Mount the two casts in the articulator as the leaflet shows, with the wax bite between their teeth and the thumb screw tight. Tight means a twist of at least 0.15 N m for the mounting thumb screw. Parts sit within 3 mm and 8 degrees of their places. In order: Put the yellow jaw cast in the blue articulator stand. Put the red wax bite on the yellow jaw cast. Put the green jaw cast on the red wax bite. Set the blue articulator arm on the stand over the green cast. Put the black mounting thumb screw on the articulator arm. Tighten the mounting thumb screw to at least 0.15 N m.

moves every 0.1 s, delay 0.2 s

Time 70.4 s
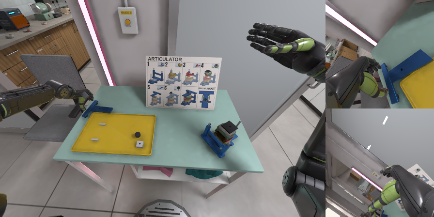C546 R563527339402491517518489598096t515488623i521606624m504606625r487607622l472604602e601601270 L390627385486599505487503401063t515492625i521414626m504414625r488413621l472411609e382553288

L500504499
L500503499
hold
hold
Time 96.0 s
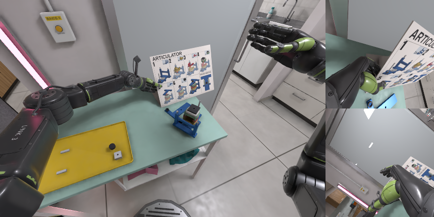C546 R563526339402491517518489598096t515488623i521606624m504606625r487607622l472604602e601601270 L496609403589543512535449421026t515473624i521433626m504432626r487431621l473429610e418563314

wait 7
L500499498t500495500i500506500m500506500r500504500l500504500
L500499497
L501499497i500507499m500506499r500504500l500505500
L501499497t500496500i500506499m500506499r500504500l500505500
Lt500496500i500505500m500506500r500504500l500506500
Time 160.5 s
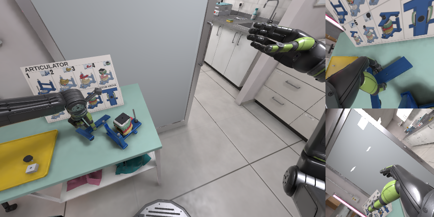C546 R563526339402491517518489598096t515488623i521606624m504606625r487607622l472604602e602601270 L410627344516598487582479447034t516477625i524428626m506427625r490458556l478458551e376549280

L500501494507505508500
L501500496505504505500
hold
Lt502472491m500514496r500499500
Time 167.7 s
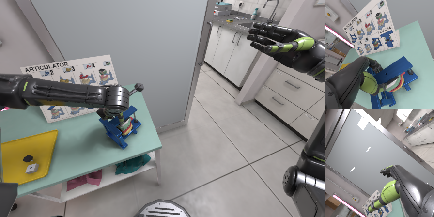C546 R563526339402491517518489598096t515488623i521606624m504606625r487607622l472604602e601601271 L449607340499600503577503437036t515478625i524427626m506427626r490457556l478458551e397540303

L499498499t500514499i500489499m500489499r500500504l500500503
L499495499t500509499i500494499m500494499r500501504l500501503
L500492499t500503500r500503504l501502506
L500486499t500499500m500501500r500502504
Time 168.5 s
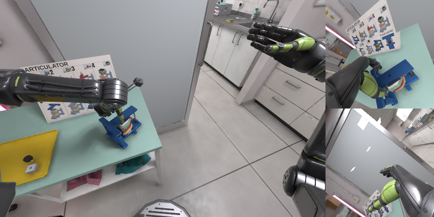C546 R563526339402491517518489598096t515488623i521606624m504606625r487607622l472604602e601601270 L449600339499600503577503437059t515490624i524416625m506416625r490460564l478460558e396538302

L463484486500503500500m500505500
L451491482500504500500t500494500i499502501r500499500l500500499
L443496480499506500500t500499500l500501500
L440499479499506500500t500495500i499504500m500503500r500500499l500500499
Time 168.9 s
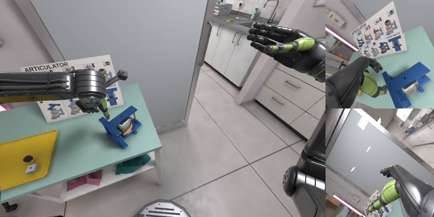C546 R563526339402491517518489598096t515488623i521606624m504606625r487607622l472604602e601601270 L436591335499600503574503433048t515485624i524422625m506422625r490460566l479461560e386534291

L440499479500506500500t499501500i500501500m500501500r500500501l500500501
L441500479500506501500
L442502478500506501500m500499500
L442506478500506501500m500499500e497535431
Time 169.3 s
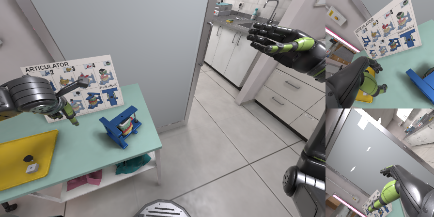C546 R563526339402491517518488598096t515488623i521606624m504606625r487607622l472604602e602601271 L411591327501600502568501427043t515482624i523424626m506424625r490460566l479461560e368545262

L443511479499506501500t500501500i500499500r500500499l500500499e504535438
L444517480499505501500e509530445
L447522480500505501500e513523453
L448527480500505501500e514519458
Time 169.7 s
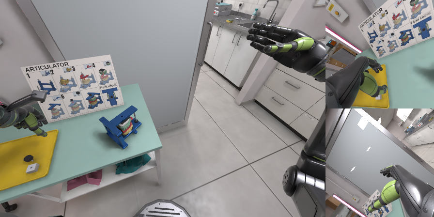C546 R563526340402491517518488598096t515488623i521606624m504606625r487607622l472604602e602601271 L385595319500600501561500421045t515483624i523423626m506423625r490460566l478461560e366561233

L451529481500505501500e513513467
L458532484500504501500e510508476
L468532487500503501500e508507484
L480529492500502500500
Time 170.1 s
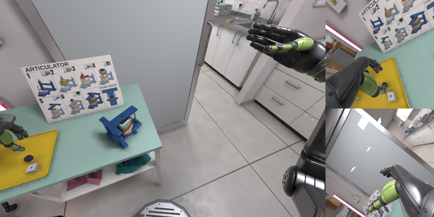C546 R563526340402491517518488598096t515488623i521606624m504606625r487607622l472604602e602601271 L363608311500600500555500416046t515484624i523423626m506423625r490460566l478461559e371569215

L489525496500501500500
L496518497
L500510499
L501504499
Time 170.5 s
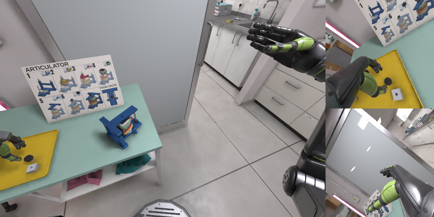C546 R563526340402491517518488598096t515488623i521606624m504606625r487607622l472604602e602601271 L355620308500600500552499415046t515484624i523423626m506423625r490460566l478461559e373571210

hold
hold
L501499500
hold
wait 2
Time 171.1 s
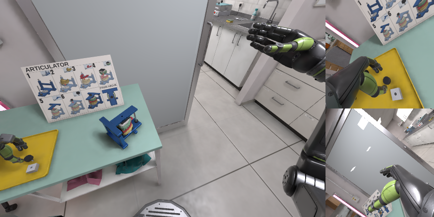C546 R563526340402491517518488598096t515488623i521606624m504606625r487607622l472604602e602601271 L355622308500600500553500415046t515484624i523423626m506423625r490460566l478461559e373571210

hold
hold
hold
L502498500
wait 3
L502501499
L502503498
L503507497
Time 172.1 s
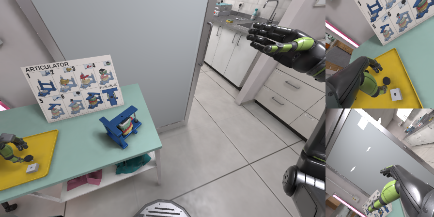C546 R563526340402491517518488598096t515488623i521606624m504606625r487607622l472604602e602601271 L355622308500600500553500415046t515484624i523423626m506423625r490460566l478461559e373571210

L504509497
L504510498501501500500
L503511499t500495500i500506500m500505500e502505499
L501508499e501504501
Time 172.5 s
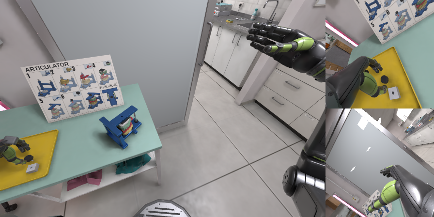C546 R563526340402491517518488598096t515488623i521606624m504606625r487607622l472604602e602601271 L356625308500600500553500415046t515484624i523423626m506423625r490460566l478461559e374571210

L500505499t500495500i500506500m500505500e501503501
Lt500496500i500506500m500505500
Lt500496500i500506500m500505500
L501499500i500506500m500505500
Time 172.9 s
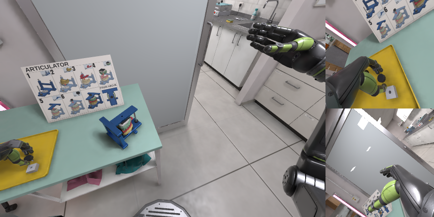C546 R563526340402491517518489598096t515488623i521606624m504606625r487607622l472604602e602601271 L356629307500600500552500415036t515479624i523429626m506428625r490460566l478461559e374572209

Lt500496500i500506500m500505500
Lt500496500i500506500m500505500
Lt500496500i500507500m500505500
Lt500501500i500507500m500500499
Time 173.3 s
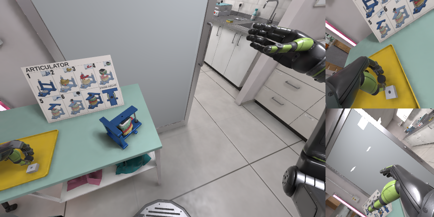C546 R563526340402491517518488598096t515488623i521606624m504606625r487607622l472604602e602601271 L356630307500600500552500415025t515475624i523436626m506434625r490460566l478461559e374573209

Lt500496499i500503499m500502499
Lt501488497i499504498m500505498r500500499l501500499
Lt502484496i499504497m500507498r500500497l501500497
Li499505498m500506498
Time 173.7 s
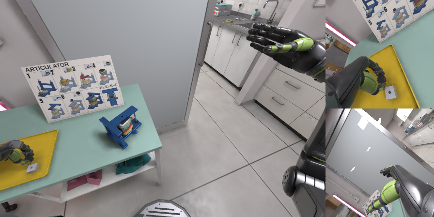C546 R563526340402491517518488598096t515488623i521606624m504606625r487607622l472604602e601601271 L356630307500600501552500415022t515476625i524442626m506436625r490460566l478461559e374573209

Lt501487497i499506498r500500497l501500497
Lm499507498r500500497
L501496499t501487497i499507498l501499498
L501493499t501486497r500500497l500500498
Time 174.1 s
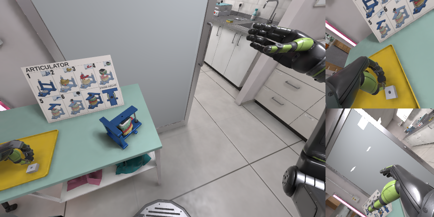C546 R563526340402491517518488598096t515488623i521606624m504606625r487607622l472604602e602601271 L356630307500600501552500415020t515473624i524441625m507436625r490460563l479461556e374573209

L501486500m500507497l500500498
L501478500t501485496r500499497l500500498
L505468502500499501500l500499498e498496502
L511462504499497501500e496496505
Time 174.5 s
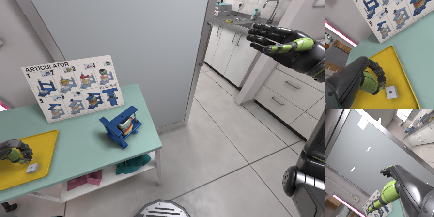C546 R563526340402491517518488598096t515488623i521606624m504606625r487607622l472604602e602601271 L356627307500600501552500415019t515473624i524442625m506437625r490460559l479461554e374572209

L521459508500495500500t501485496m500508497r500499499l500499499e494496512
L531460512500493499500t501483495i498507497m500509496l500499499e491494519
L542464517500490500500t501482495i498508497r499499499e487490532
L549469520500488500500r499499499
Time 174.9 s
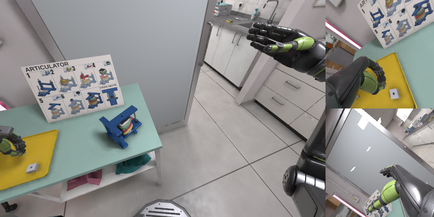C546 R563526340402491517518488598096t515488623i521606624m504606625r487607622l472604602e602601271 L361612309500600501556501417019t515473624i524441625m506437625r490459557l479459552e373570211

L553472521500487500500l500499500
L554476521499486499500
L555480522499486499500
L557485523500486500500
